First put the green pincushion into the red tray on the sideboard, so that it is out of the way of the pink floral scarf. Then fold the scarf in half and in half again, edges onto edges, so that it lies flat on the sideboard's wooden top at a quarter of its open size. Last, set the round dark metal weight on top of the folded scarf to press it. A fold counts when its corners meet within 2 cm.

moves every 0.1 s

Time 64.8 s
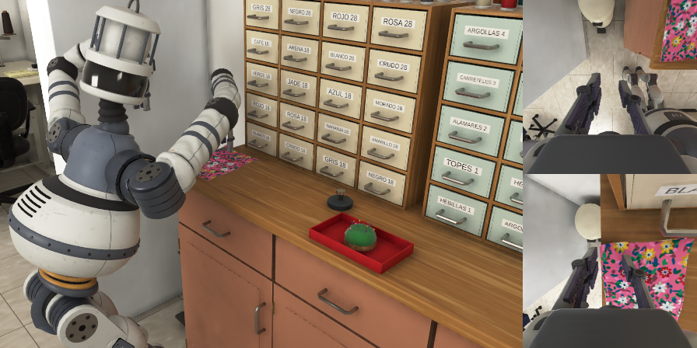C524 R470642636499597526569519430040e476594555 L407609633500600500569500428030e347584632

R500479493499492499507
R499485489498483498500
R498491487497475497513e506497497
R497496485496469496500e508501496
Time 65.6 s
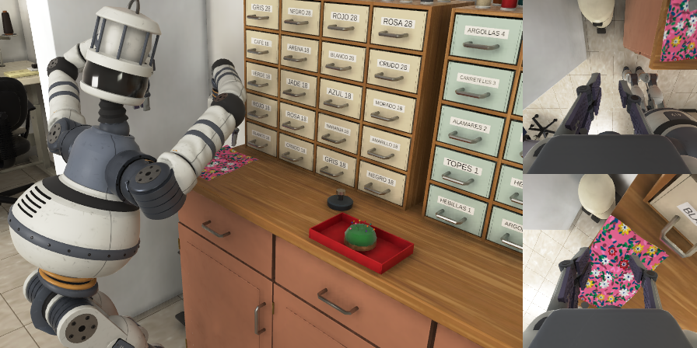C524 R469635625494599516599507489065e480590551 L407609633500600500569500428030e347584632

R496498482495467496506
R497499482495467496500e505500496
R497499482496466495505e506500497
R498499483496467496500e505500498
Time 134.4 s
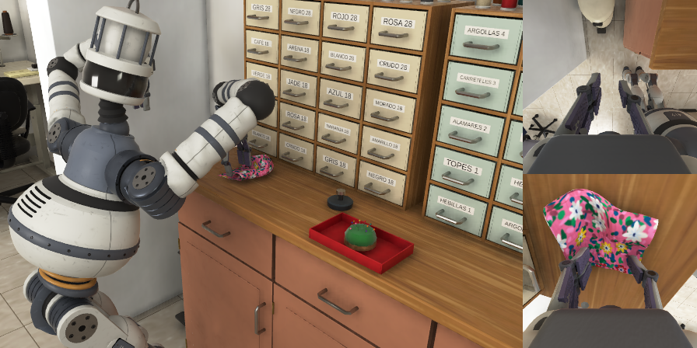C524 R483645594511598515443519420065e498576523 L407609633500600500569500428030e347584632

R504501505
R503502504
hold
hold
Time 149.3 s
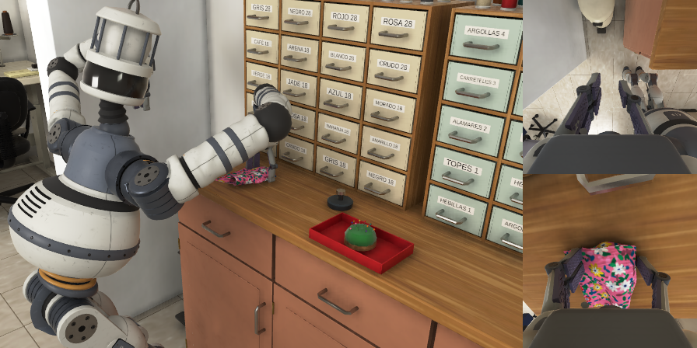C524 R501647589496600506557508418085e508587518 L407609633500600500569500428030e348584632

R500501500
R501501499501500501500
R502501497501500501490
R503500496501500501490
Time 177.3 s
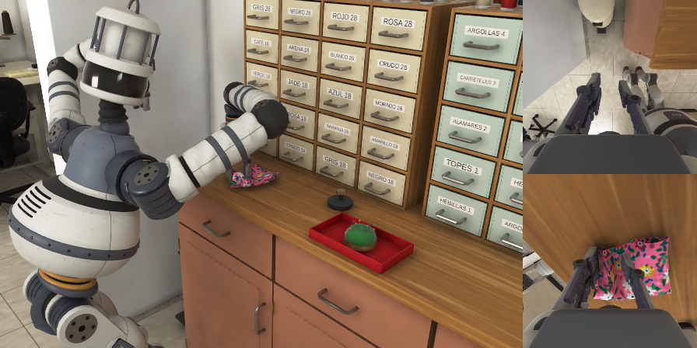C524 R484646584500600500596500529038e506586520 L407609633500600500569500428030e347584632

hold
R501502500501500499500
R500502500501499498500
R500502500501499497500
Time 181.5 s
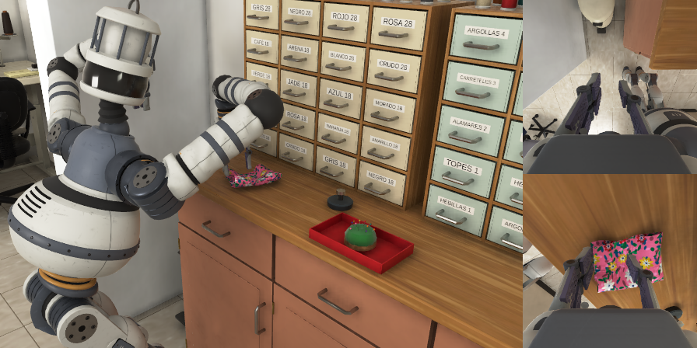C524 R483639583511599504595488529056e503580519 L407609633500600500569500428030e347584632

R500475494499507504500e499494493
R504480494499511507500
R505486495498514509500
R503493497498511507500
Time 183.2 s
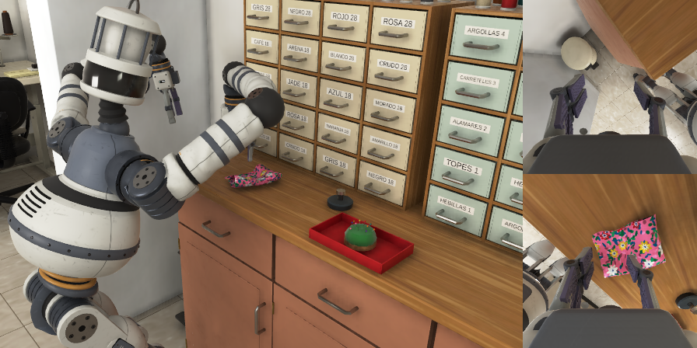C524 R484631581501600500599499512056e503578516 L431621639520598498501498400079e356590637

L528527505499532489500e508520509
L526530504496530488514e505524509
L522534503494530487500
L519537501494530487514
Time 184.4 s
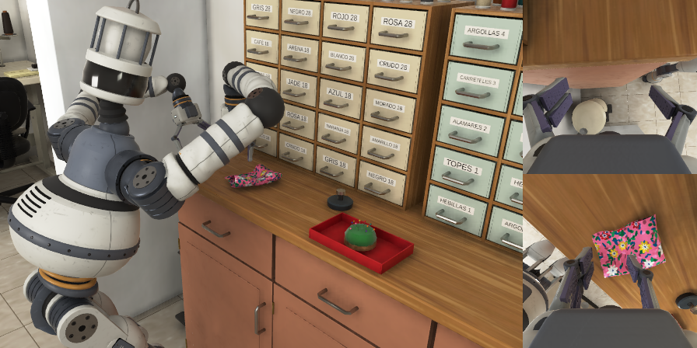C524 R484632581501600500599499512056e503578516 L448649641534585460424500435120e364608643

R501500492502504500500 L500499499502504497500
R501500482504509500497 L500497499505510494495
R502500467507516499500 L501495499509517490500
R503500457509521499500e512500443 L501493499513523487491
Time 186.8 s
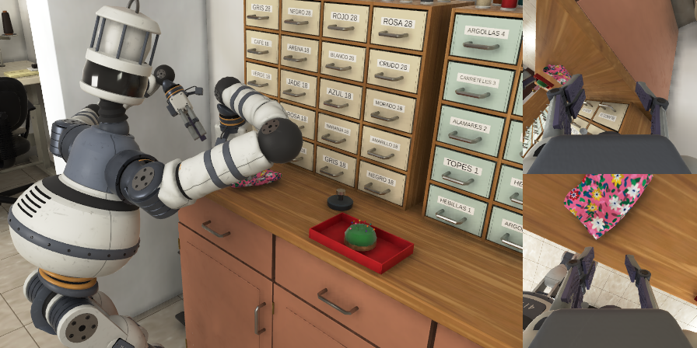C524 R487632553507598520593500464051e511584481 L450636636553576463501543590084e362624643

hold
Le509513498
hold
hold
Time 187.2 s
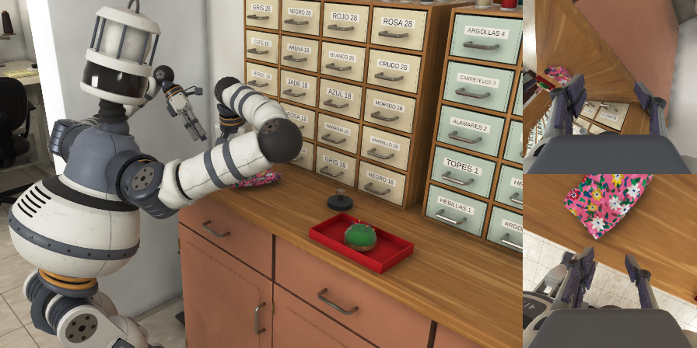C524 R487632553507598520593500464051e511585481 L450636636553576463502542591080e367632643

hold
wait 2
R496502503500503500518 L504499495496498499495e498499500
R491504506501507499540 L509497489492495499483e495496501
R485506510502511499540 L516495480484490498500e492493501
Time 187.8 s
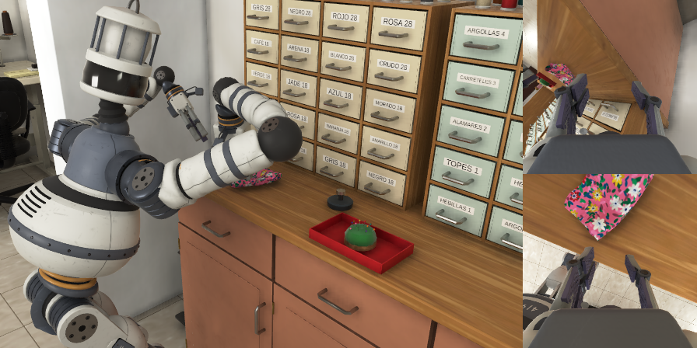C524 R485632554509598520592500460051e511584483 L452636634555574461500546589064e367632643

R482507512503514498540 L523492473478486498486e490491501
R483506512503513499540 L527490468473484497500e489490501
R487506509502510499540e498495518 L529491466471482496485e489491501
R493503505501506500529 L529493468471482496500e490494500
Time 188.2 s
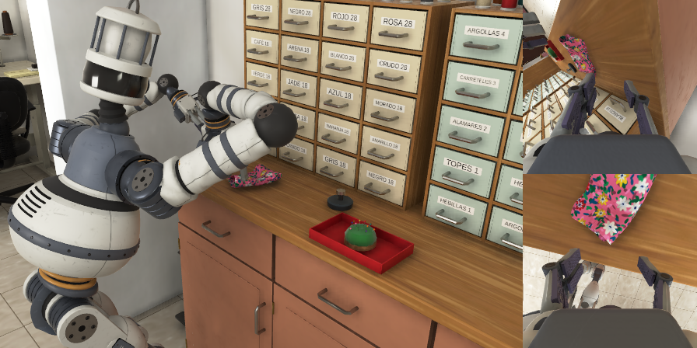C524 R479635558514597521584500445091e509579490 L462633623566558453486571569039e363628643

R497501502 L529495470473483496497
L528499475481488497500
L527504477490494498500
L528506480496498499500
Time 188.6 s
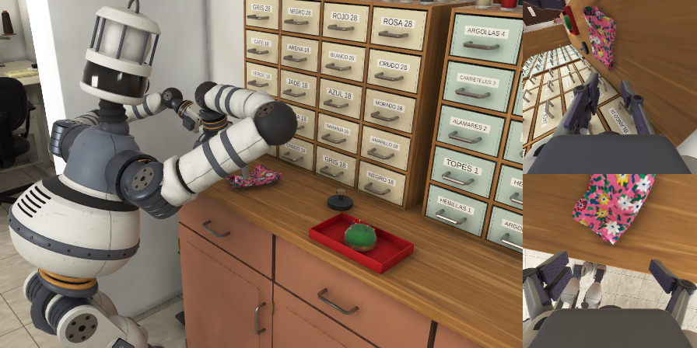C524 R478635558515597521582500443120e509579492 L473632614576543451480587545036e365629643

L529510481
L529512482
L527512483
L523510484
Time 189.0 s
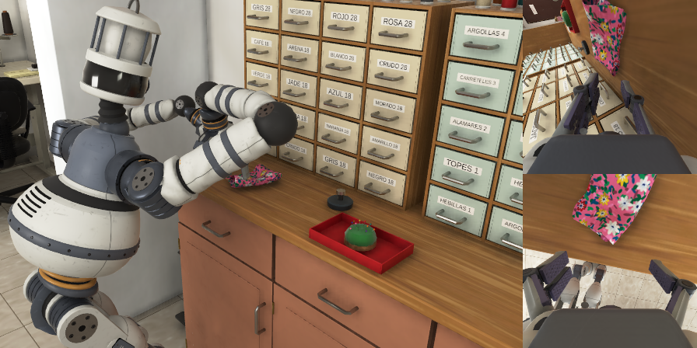C524 R478635558515597521583500444120e509579491 L484636607576542451480588544036e376630643

L518509486e518505497
L514507487e515505497
L513507488e514504497
L511505488e512502497
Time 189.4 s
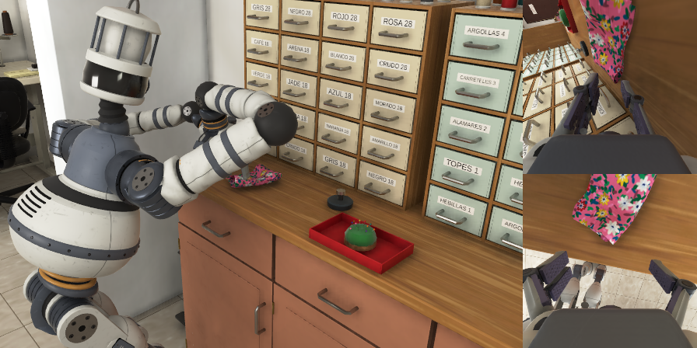C524 R478635558515597521583500444120e509579491 L490639602576542451480588544036e382632642

L509504490
L505503494
hold
hold
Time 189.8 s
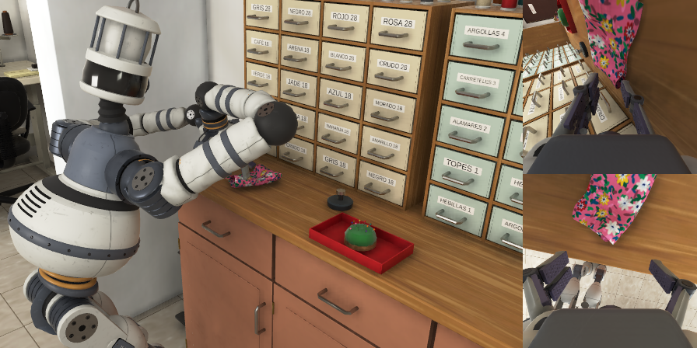C524 R478635558514597521583500444120e509579491 L493641599576542451480588544036e385632641

hold
L500500500505504496493
L500501500509508492485
L501502501508507493500
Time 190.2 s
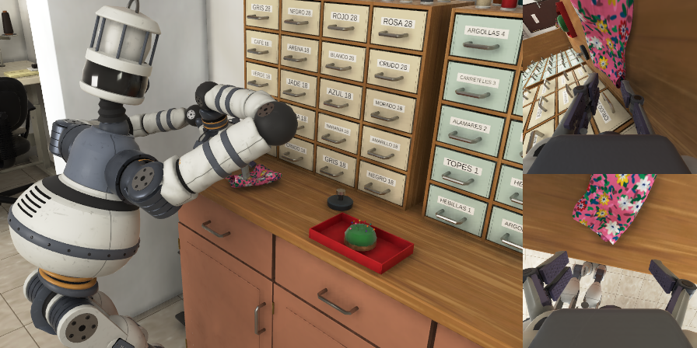C524 R478635558514597521583500444120e509579491 L493641599576541449488585551036e385633641

L502504502
L503504502
L503504501
L504502497
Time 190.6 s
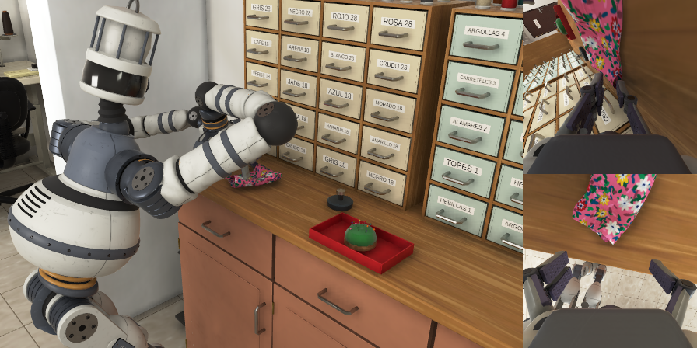C524 R478635558514597521583500444120e509579491 L494642600576541449490585552021e385634641

L505501495
L506501493
L506501493
L506502493
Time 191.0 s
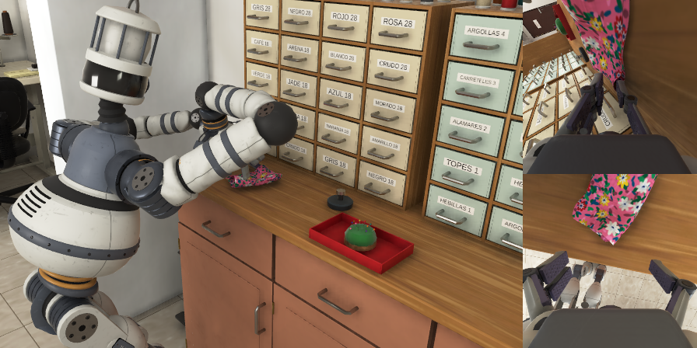C524 R478635558514597521583500444120e509579491 L496643597576541449490585552021e388634640

L505501494
L503501496
hold
hold
hold
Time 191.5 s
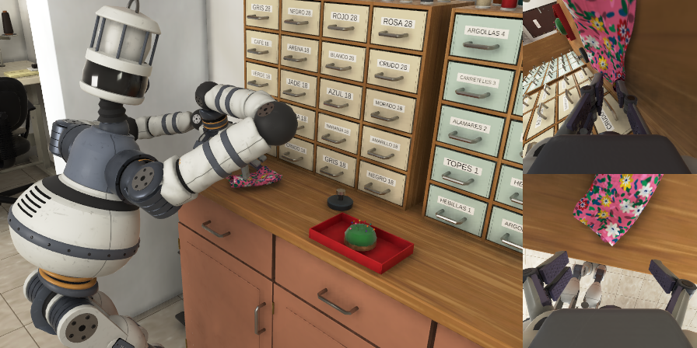C524 R478635558514597521583500444120e509579491 L497643596576541449490585552021e389634640

L495499505
L490497511e489503503
L484495517
R501499500501500501492 L480493520499500501514
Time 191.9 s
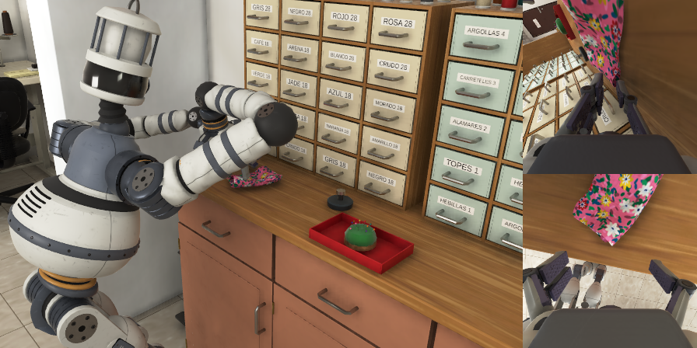C524 R478635558514597521583500444120e509579491 L493642600576541449490585552021e386634641

R506498501502502504500 L473488522496495508500
R513497501504504508471 L467484523491490516530
R524495502507508516500 L460481523487486523500e471472507
R533492502510512522460 L456479524485484527536e472472505
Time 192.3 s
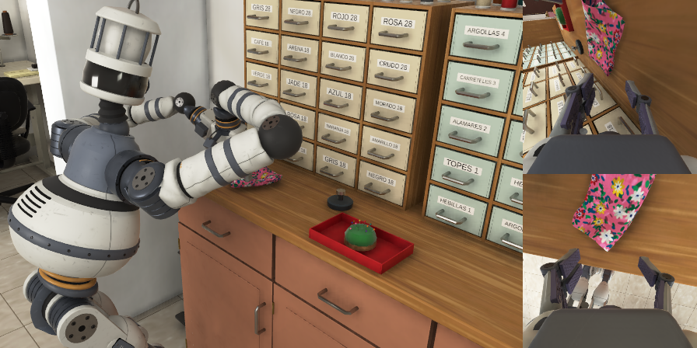C524 R484633559502596527577516439082e512584485 L479636609573550454465586538055e375627644

R539491503512514526476 L454480525485483529500e473472503
R540491504513515527476 L455483524485482529516e476475501
R538493505513514526500 L461489521486479527500
R536498507513514524485 L470495518487477525510
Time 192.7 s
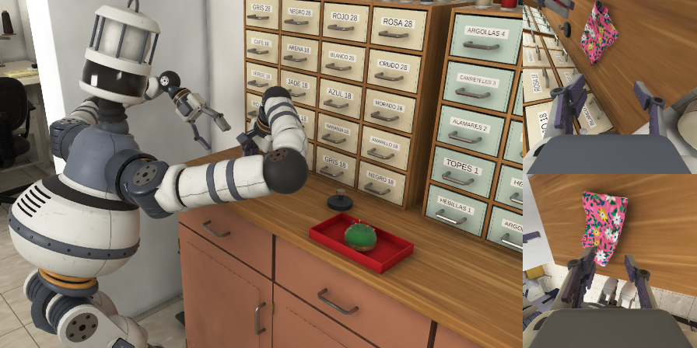C524 R499630561475586544553550432047e514596471 L463630617564566460431572509082e365618644

R531508510515512520500 L475500515487475524500
R526515513517510515497 L477502514488474524509
R519517513516508509500e499525485 L477504513489473524500
R512514510512506505500 L477504514489473523510
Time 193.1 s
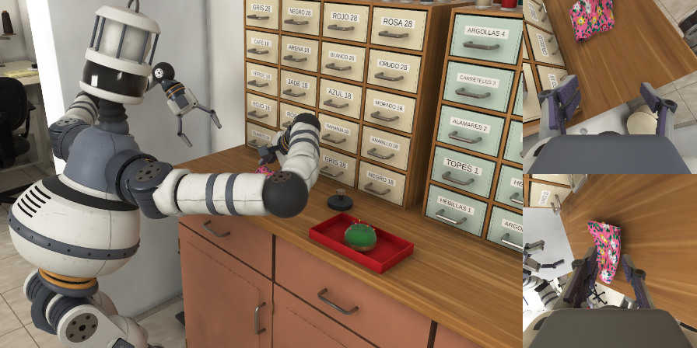C524 R509635566466570563533572438041e514606465 L454631622554578469416547471100e361612643

R506509506507503502500 L477505514489473523500
L477505514489474523510
L477506513489474523500
L478506513490475522504
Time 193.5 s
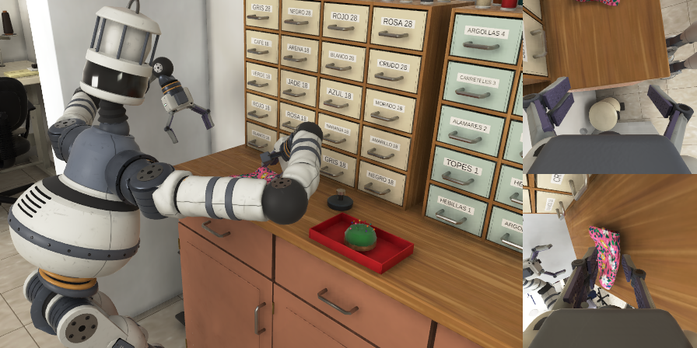C524 R510637567466567566531575441041e514609463 L445633627540587472423515438119e359608643

L483504510492480518500
L489503507495486512500
L494501503497493506500
hold
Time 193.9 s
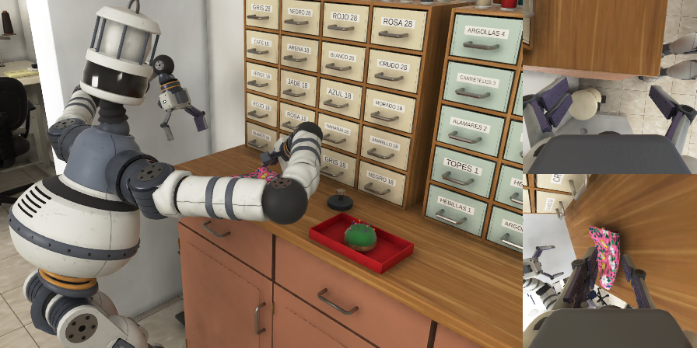C524 R509637567466567566531574441041e514609463 L441634630532590472434500425120e360607643

L499500500500500501500
hold
L501500500
R497501501497501499500
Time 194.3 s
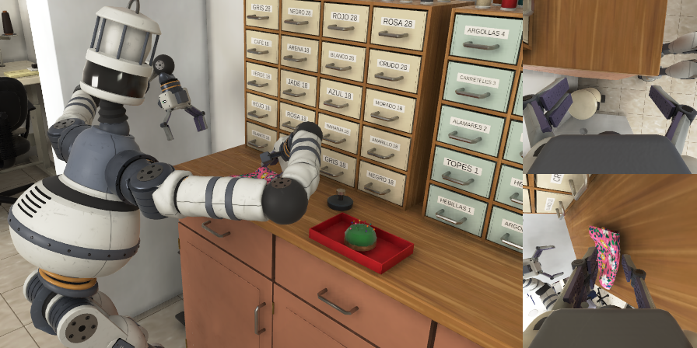C524 R509637567466567566531574441041e514609463 L441634630532591472434500425120e360606643

R492504502491502497500
R487508503485504494500
R483510504480505492500
R482511504477506491497
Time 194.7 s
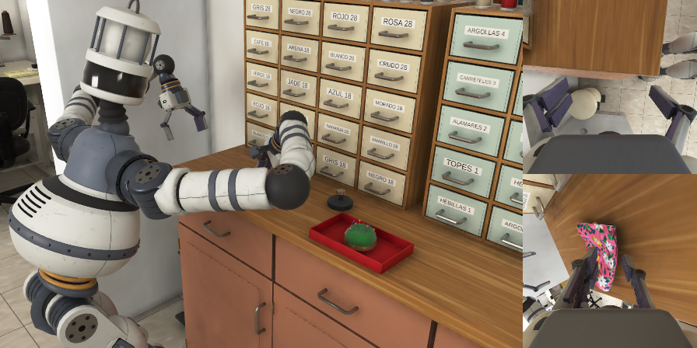C524 R504640568476582552533558425040e515604469 L441634630532591472434500425120e360606643

R482511505476507490497
R484510506480506491497
R487507507487504494500
R492505507493502498500
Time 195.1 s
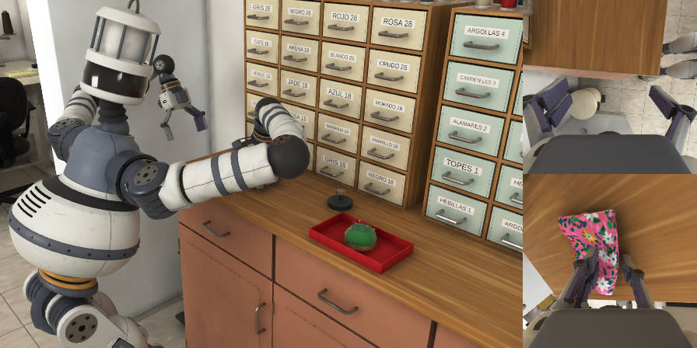C524 R498644570488594533532535412038e516594483 L441634630532591472434500425120e360606643

R495503508
R497502507500500500493
hold
hold
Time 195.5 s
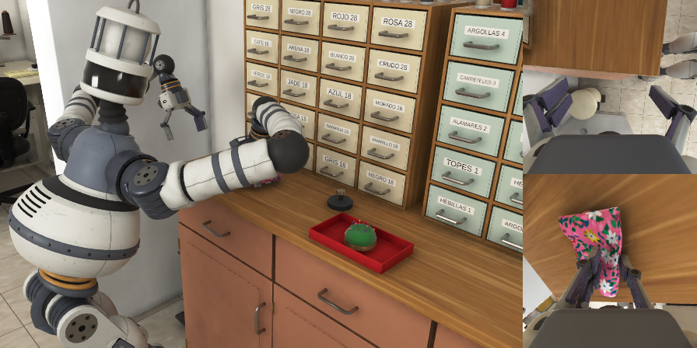C524 R497644572488594532532534412030e516593487 L441634630532591472434500425120e360606643

R500500500
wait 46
R500500499500500500490
R501501497500500500490
R502501496500500500490
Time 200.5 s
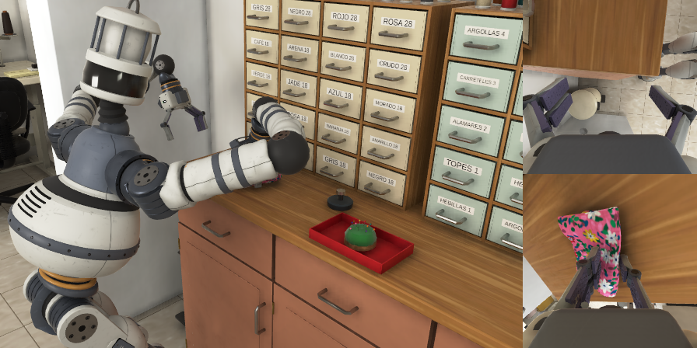C524 R498644571488594532532534412030e516593486 L441634630532591472434500425120e360606643

R502502496
R501502496
R501503496500500500492
R501502496500500500490
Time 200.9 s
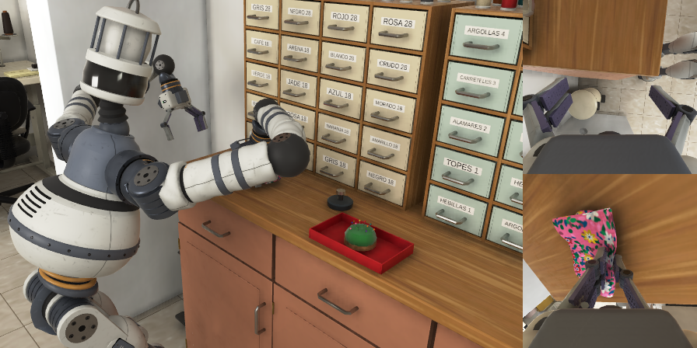C524 R498645570488594532532535412011e516594485 L441634630532591472434500425120e360606643

hold
hold
hold
R500500500499500500495
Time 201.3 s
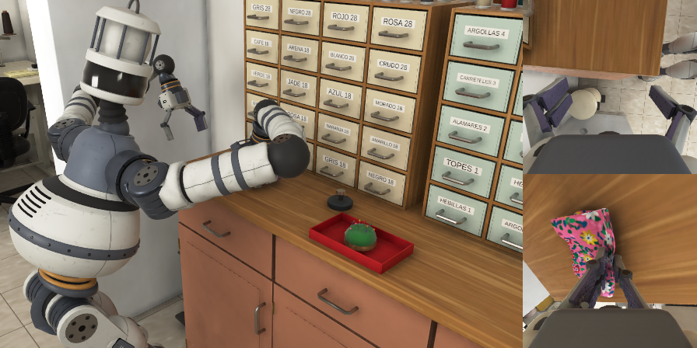C524 R498645569488594532532534412007e516594484 L441634630532591472434500425120e360606643

R500500500500500500495
R500500500500500500500
hold
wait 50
R501494501502500501500e501504498
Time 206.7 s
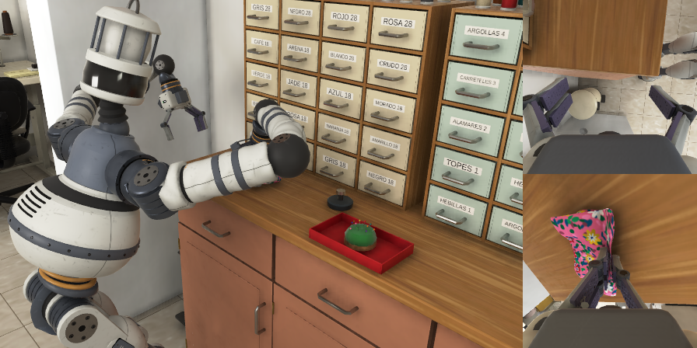C524 R498645569488594532532534412004e516594484 L441634630532591472434500425120e360606643

R501488501504500501500
R502483502505500502500
R502481502506499502500
R503480502507499503500
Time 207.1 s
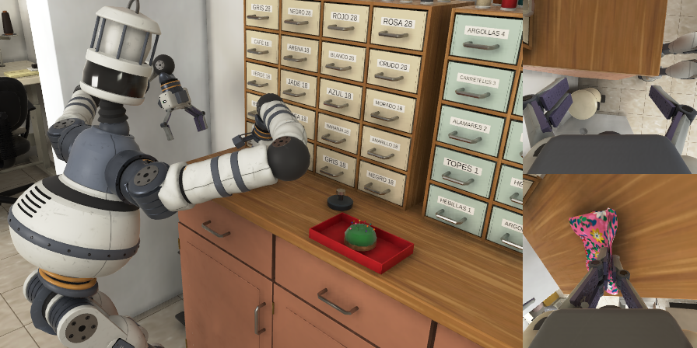C524 R499639570485591539532541415004e516594482 L441634630532591472434500425120e360606643

R503480501507500502500
R503482500507500502500
R503484500506500502500
R502490500504500502500
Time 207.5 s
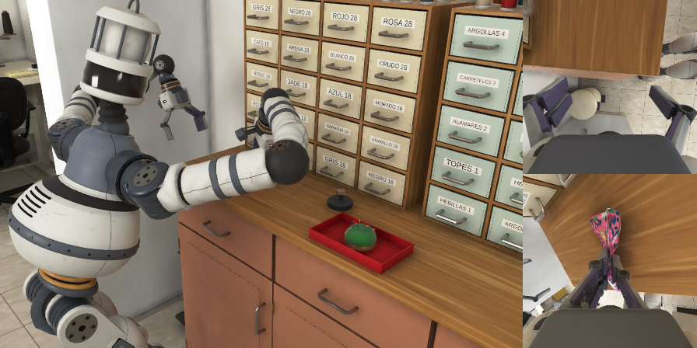C524 R500632570483587546530549419004e515595478 L441634630532591472434500425120e360606643

hold
hold
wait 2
R499497503497499498500
R498493505493497497500
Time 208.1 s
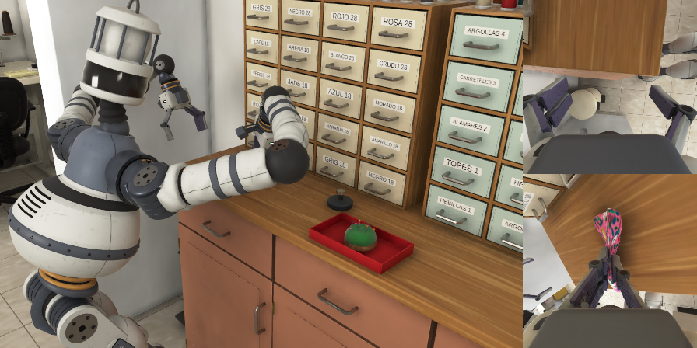C524 R500631571483588545531548418004e515594478 L441634629532591472434500425120e360606643

R496488508490495495500
R495487508489494495500
R495487509489494495500
R496487509489495495500
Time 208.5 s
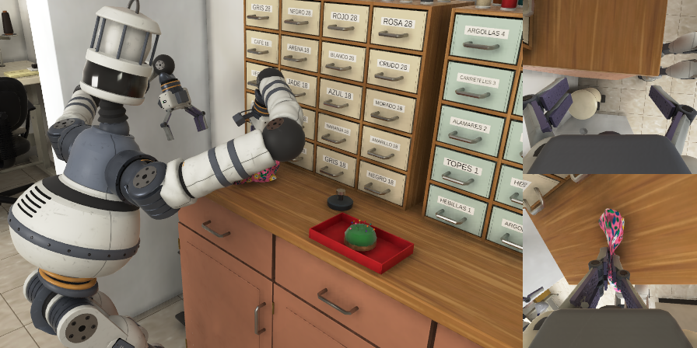C524 R498626574486594530540533415004e513587489 L441634630532591472434500425120e360606643

R496487509488495494500e491483535
R496486509488495494500e490485534
R497487508489495495500 Le502505501
R498490507492495496500
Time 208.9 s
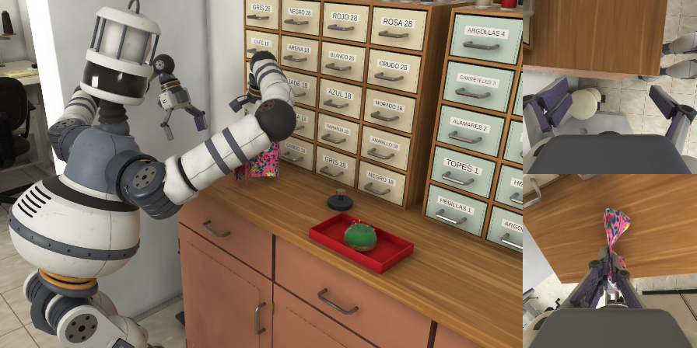C524 R497621577491599515548517414004e509581502 L441634630532591472434500425120e360607643

R498495504495497497500
R499496502
hold
hold
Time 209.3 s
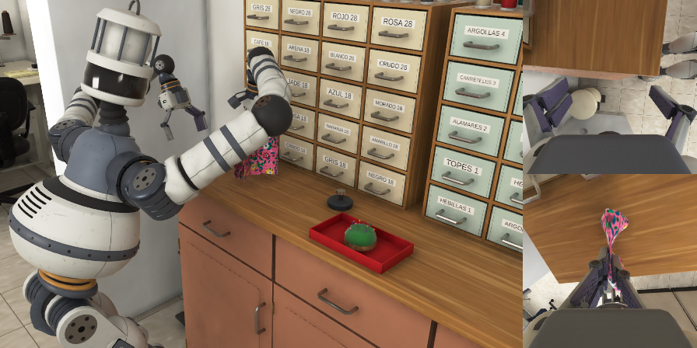C524 R497620578493599512550514414004e507580506 L441634630532591472434500425120e360608643

hold
hold
hold
hold
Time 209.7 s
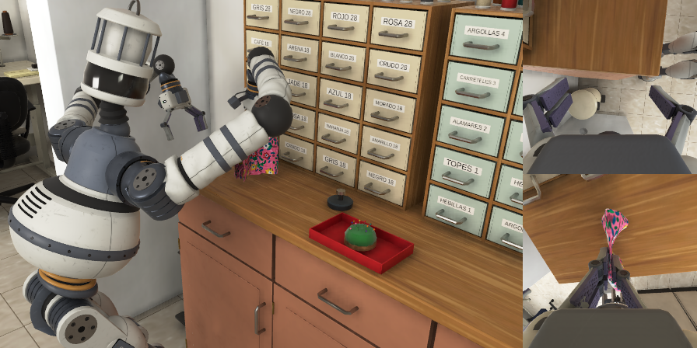C524 R497620578493599512550514414004e507580506 L441634630532591472434500425120e360608643

hold
hold
hold
hold
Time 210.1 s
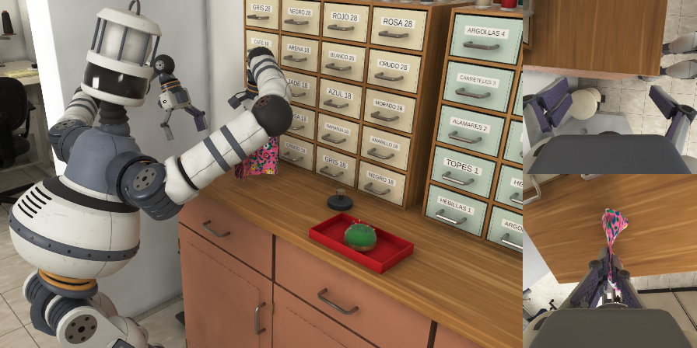C524 R497620578493599512550514414004e507580506 L441634630532591472434500425120e360608643

hold
hold
hold
R500500500500498500500
R499500501499490499500
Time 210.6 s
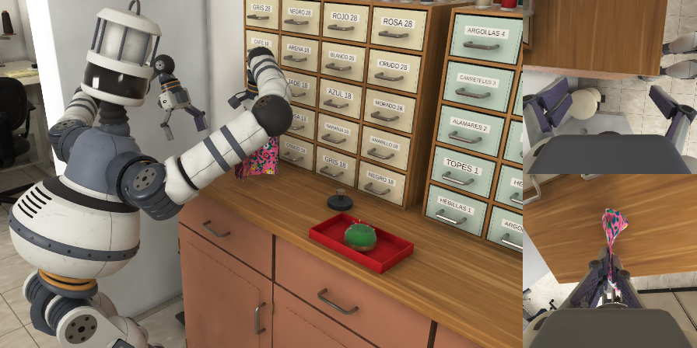C524 R497620578493599512550514415004e508580506 L441634630532591472434500425120e360608643

R498500502498480498500
R497499503497471497500
R497499503497466497500
R497500504497464496500
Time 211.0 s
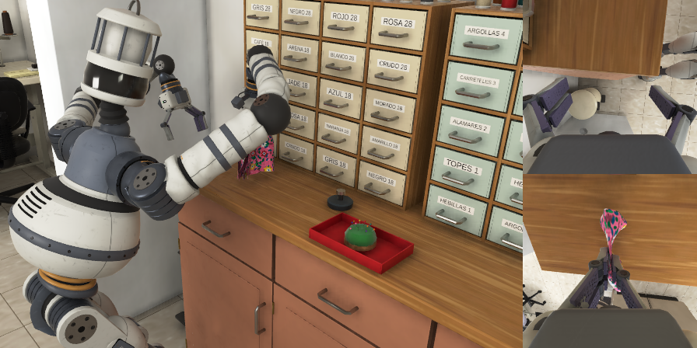C524 R496619579493600507576509435004e506580510 L441634630532591472434500425120e360608643

R498500504497464496500
R497500504498464496500e499504514
R497499503499464497500
R497500503499464498500e497499508
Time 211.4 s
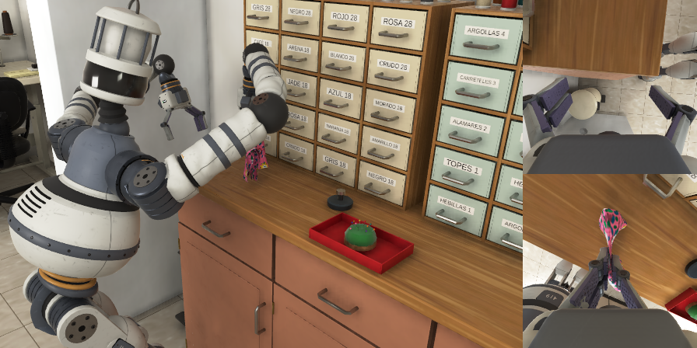C524 R495619580496600502597504478004e506581515 L441633630532591472434500425120e360607643

R498501503499464498500
R497499504500464498500
R497499503501465498500
R498500503501467499500e497496500 L500500500
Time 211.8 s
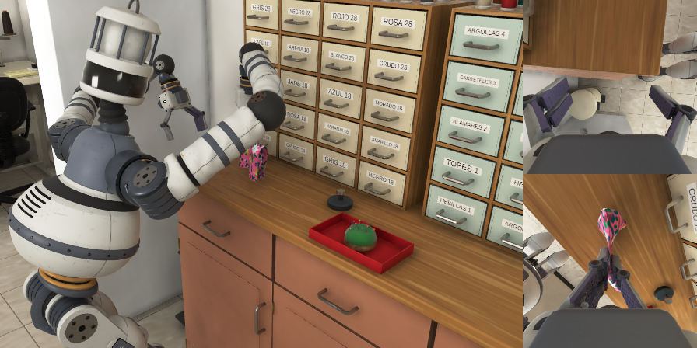C524 R494619581499600500597501525004e504580517 L441634630532591472434500425120e360607643

R498500502501472499500
R499500502500482499500
hold
R500500500
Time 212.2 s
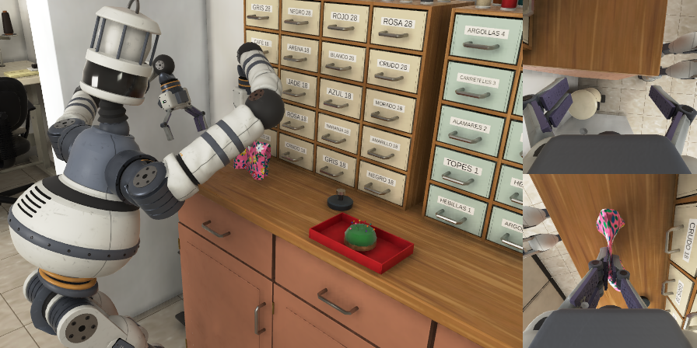C524 R493619582500600500587500550004e503579518 L441634630532591472434500425120e360607643

hold
hold
hold
hold
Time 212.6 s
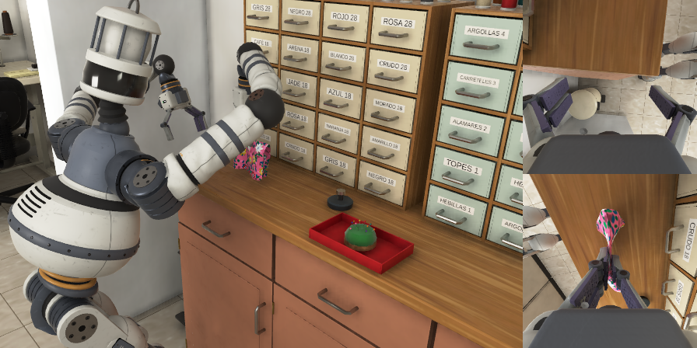C524 R493619582500600500587500550004e503579518 L441634630532591472434500425120e360607643

hold
hold
hold
hold
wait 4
